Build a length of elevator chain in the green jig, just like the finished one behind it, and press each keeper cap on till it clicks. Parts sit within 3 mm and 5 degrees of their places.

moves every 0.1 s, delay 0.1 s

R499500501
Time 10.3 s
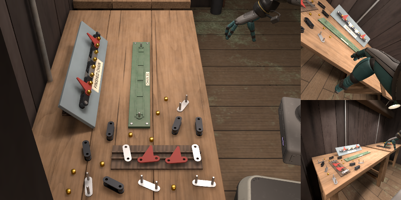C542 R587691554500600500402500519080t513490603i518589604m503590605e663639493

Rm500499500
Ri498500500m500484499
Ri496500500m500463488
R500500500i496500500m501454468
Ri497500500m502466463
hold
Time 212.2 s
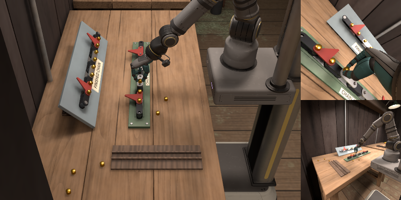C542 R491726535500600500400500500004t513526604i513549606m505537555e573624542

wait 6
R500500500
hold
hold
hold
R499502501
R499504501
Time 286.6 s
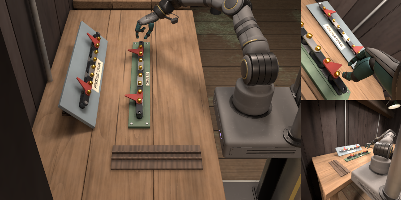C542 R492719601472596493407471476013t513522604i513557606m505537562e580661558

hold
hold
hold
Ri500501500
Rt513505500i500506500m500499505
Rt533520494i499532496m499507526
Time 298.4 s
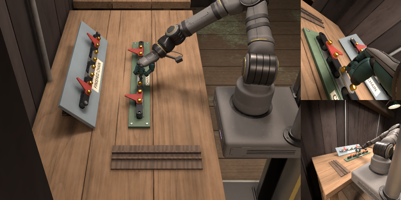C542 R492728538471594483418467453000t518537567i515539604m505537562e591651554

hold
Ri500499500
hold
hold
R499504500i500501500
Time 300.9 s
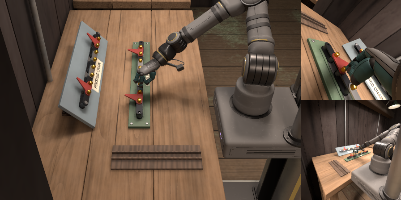C542 R492727524472594483418467453000t518537567i514541605m505537562e591650553

R498500464
R498504473
R498506485
R499508495
R499511499
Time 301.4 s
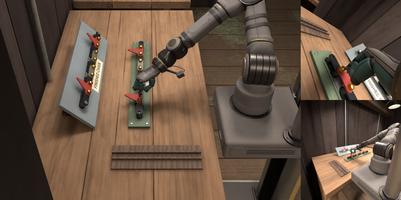C542 R492726513472595484418467453000t518537567i514540605m505537562e589649553

R500512500
R500514500
R499515500
hold
hold
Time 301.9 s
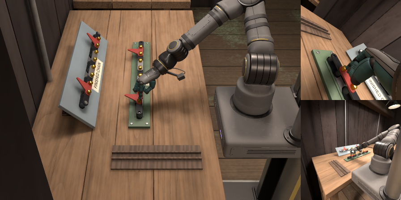C542 R492728513471594483418466453000t518537567i514542605m505537562e589652555

hold
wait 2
R499499500500500499500
R500484500i501497499
R499466500500500500500i501496499
R501448500
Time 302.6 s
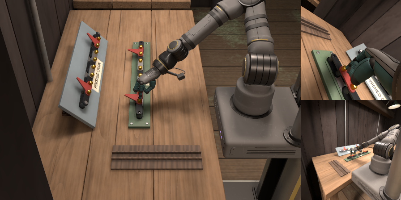C542 R492726512471594483418466453000t518537567i515540605m505537562e590648552

R502440499i499500500e516455463
R501440499e516457459
R501447499i500501500
R500456499
R500471499
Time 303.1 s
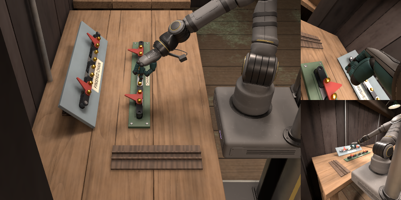C542 R493704512471594483418466453000t518537567i515539604m505537562e597633538

hold
Ri500501500
R499499501
Ri499503501
hold
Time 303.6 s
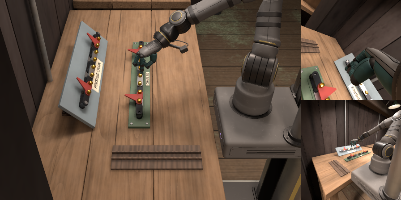C542 R493698512471594483418466453000t518537568i515537604m505537562e598631535

hold
hold
R499500501
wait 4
Rt499501506i499508502m500500503
Rt498493524i499523504m499503518
Rt496473535i501539502m498522536
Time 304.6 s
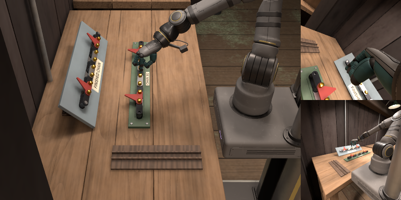C542 R493698512471594483418466453000t518537569i514540605m505537563e598631535

Rt496457528i503537499m499543537
Rt497462513i503526498m499543523
Rt499476501i503513498m500529507
Ri502511497m500516500
Rt500496499
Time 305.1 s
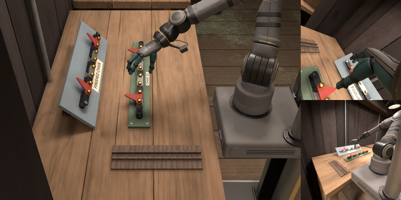C542 R493698512471594483418466453078t513492604i517584606m503583606e598631535

hold
Rm500502500
hold
hold
hold
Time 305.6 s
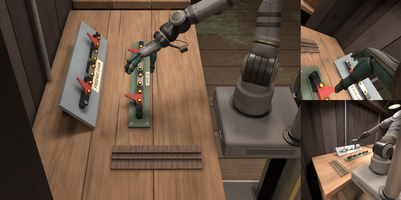C542 R493698512471594483418466453080t513490603i518589604m503590605e598631535

hold
hold
hold
hold
hold
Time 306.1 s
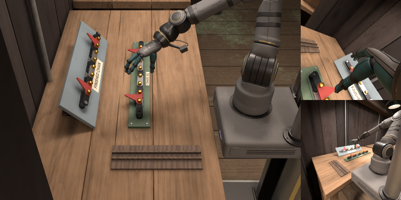C542 R493698512471594483418466453080t513490603i518589604m503590605e598631535

done
